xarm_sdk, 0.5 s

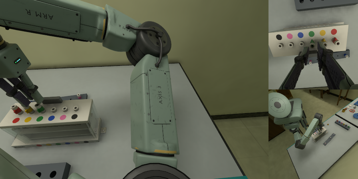R 304 393 217, 0 0 -100, -41 91 0, 20. Base. Head 26 46. Camera 228 35 482, 62 30 -72, 44 -90 0
arm.set_servo_cartesian([304.3, 393.0, 216.8, 179.9, 0.0, -155.6])
arm.set_gripper_position(145)
base.move(0.0, 0.0, 0.0)
head.move(26.0, 46.0)

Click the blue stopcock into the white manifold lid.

arm.set_servo_cartesian([320.3, 451.3, 216.0, 180.1, -0.2, -191.2])
arm.set_gripper_position(187)
base.move(-0.1, 0.1, 0.0)
